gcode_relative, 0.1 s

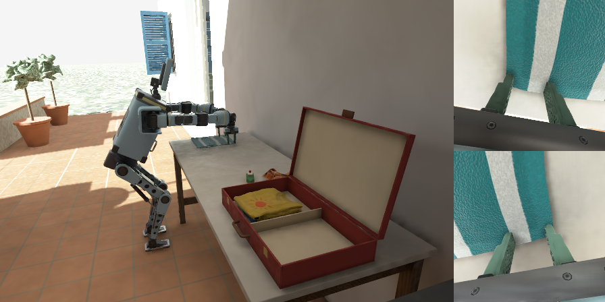R 679 -101 816, 2 -1 -100, 100 -3 2, 44. L 682 148 816, 2 0 -100, -100 4 -2, 44. Base. Camera -73 -2227 1480, 30 90 -31, 94 -33 -3

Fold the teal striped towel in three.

T1 G91 G1 X-1.4 Y-0.4 Z1.0 A0.0 B0.0 C0.0 S38.8
T2 G91 G1 X-0.9 Y0.4 Z0.1 A0.0 B0.0 C0.0 S38.1
